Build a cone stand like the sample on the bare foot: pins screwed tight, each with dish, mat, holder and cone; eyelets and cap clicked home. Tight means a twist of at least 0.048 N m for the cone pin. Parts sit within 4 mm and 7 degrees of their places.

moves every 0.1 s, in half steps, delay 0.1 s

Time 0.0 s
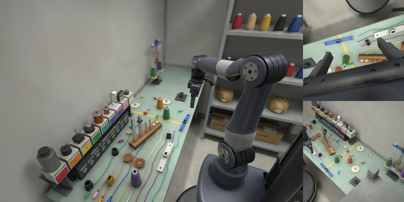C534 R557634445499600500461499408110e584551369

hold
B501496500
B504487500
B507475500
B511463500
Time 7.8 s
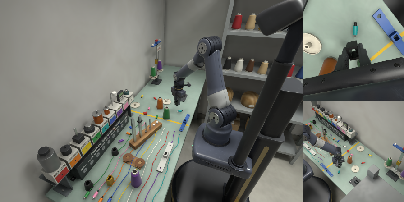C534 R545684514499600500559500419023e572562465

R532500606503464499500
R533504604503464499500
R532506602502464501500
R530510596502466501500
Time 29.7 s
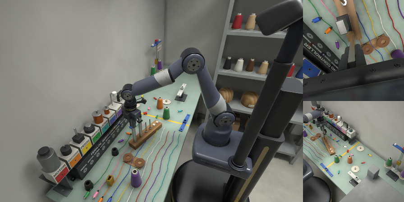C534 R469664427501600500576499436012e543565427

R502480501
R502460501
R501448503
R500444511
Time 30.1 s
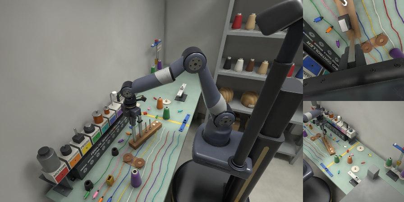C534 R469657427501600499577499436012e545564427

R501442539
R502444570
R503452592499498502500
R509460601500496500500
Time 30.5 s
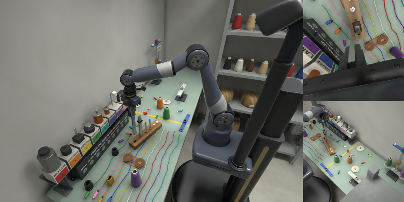C534 R469647438500600499577499436012e548562430

R514466603500496500500
R519470603502496501500
R522472604502494501500
R527472604500494500500
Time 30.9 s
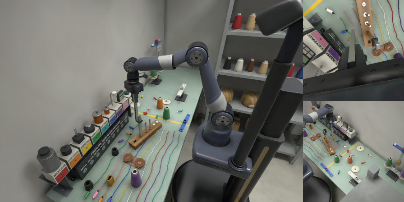C534 R472639463500600499579500439012e551562439

R533474604500494500500
R537476604502494501500
R541478601502496501500
R542478597500496500500
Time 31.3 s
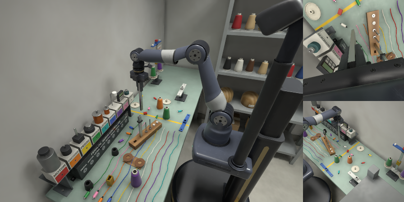C534 R478635483499600499582500442012e553562445

R549478598500494500500
R552480595500494500500
R556482590500494500500
R560482591
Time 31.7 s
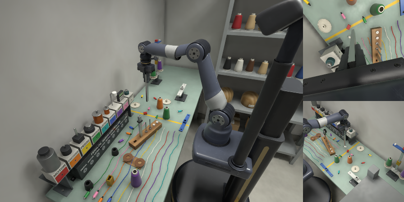C534 R489631504499600498584500446012e556563453

R565484589503496499500
R567486584503494499500
R573486581500494500500
R574486578500494500500
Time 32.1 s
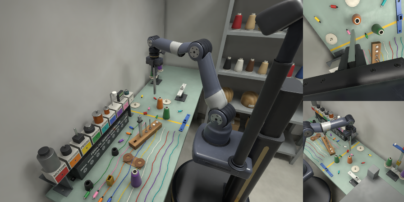C534 R503628523499600499586500449012e559564461

R579488577500494500500
R581492572500496500500
R586494570502496501500
R588494566502494501500
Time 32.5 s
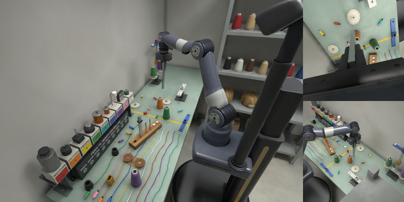C534 R520626540499600498588500453012e565566469

R591496563501494498500
R592502559501494498500
R595508554500494500500
R595512547500496500500
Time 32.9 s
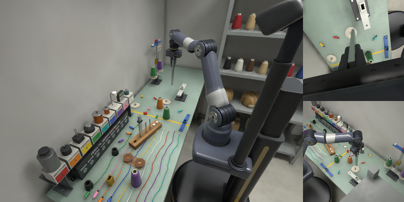C534 R539626554499600499590501457012e571568476

R588522538500496500500
R579532530500496500500
R549534518501496498500
R523528507
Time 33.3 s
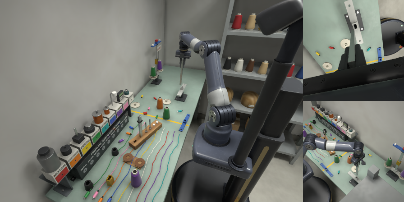C534 R557632562498600498591501460012e578570481

R508516501
hold
hold
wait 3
R498498495
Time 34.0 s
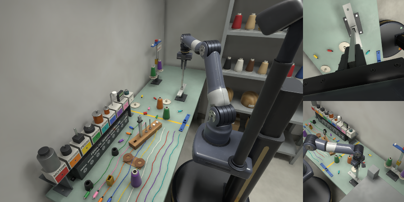C534 R559635563499600499592500460012e579571482

hold
hold
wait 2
R503498499
R506500500
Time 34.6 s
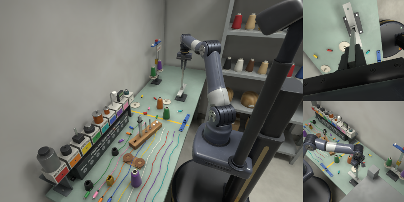C534 R559635563499600499592500460012e579571481

R508502501
R506502500
R503504499
R501506498
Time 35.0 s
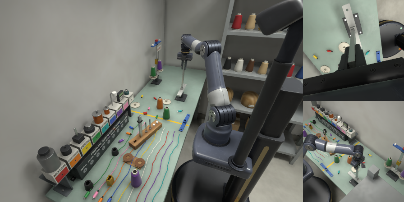C534 R560636563499600499592500460012e579571482

R501508498
R501508498
R501508498
R501508498
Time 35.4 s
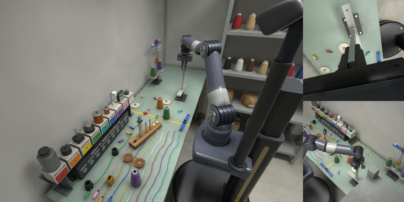C534 R560638563499600499592500460012e579571482

R501510498
R501510498
R501508498
R501508498
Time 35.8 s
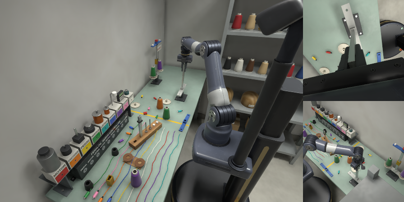C534 R560640563499600499592500460012e579571482

R501510498
R501510498
R501508498
R500508500
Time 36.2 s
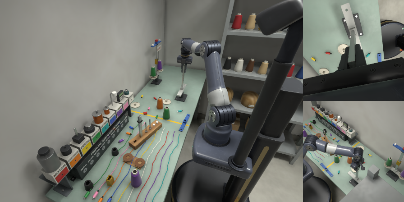C534 R560643563499600499592500460012e579571482

R501508498
R501510498
R501508498
R501510498
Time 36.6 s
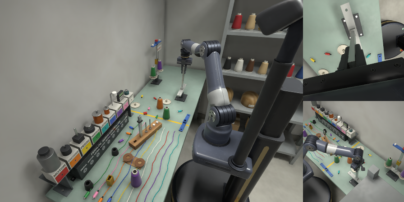C534 R560645563499600499592500460012e579572483

R501510498
R501508498
R499508497
R499510497
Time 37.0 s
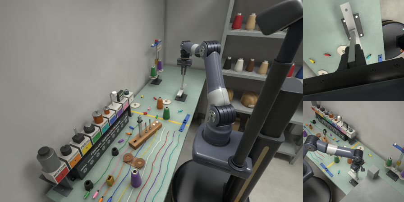C534 R560648563499600499592500460012e579572483

R501510498
R500508500499500502500
R500508500
R501508498
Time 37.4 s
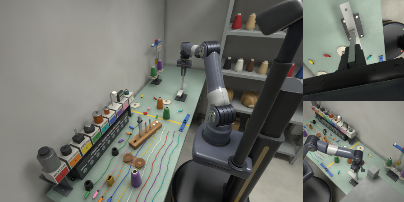C534 R560650563499600499592500460012e579572484

R501510498
R501508498
R501508498
R501510498
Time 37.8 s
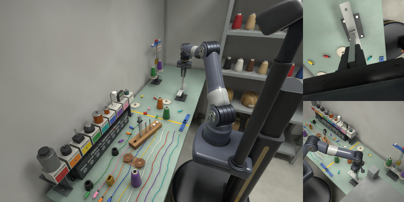C534 R560653563499600499592501460012e579573484

R501510498
R501510498
R499510497
R498508499
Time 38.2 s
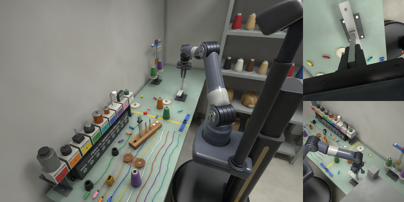C534 R560655563499600499592501460012e579573485

R500508500
R501510498
R501510498
R501508498
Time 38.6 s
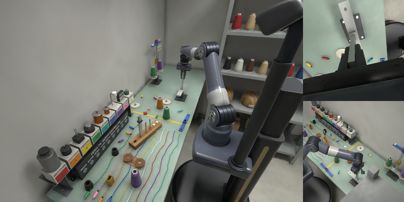C534 R560657563499600499592501460012e579574485

R501508498
R501510498
R501510498
R501508498
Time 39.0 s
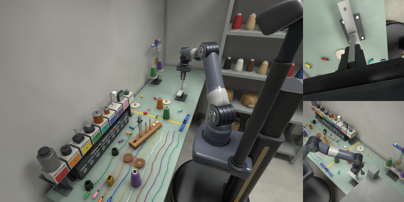C534 R560660563499600499592501460012e579574486

R498508499
R498510499
R501510498
R501508498
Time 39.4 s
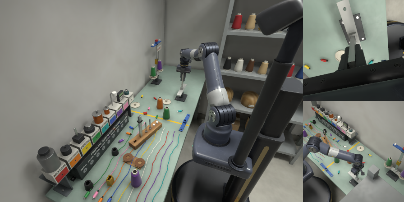C534 R560662563499600499592500460012e578575487

hold
hold
R501502498500498500514
hold
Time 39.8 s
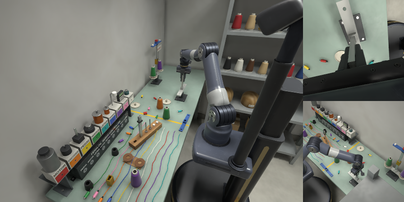C534 R560663563499600499592501460012e578575487

hold
hold
hold
hold
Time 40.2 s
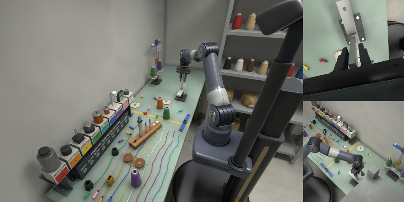C534 R560664563499600499592501461026e578575487

hold
hold
hold
hold
hold
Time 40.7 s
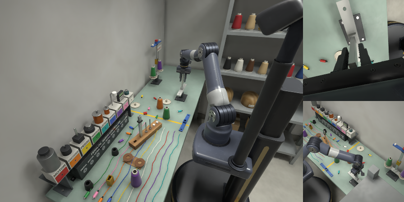C534 R560664563499600499592501461026e578575487

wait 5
R500480500
R500458500
R501438498
R498428495500502500500
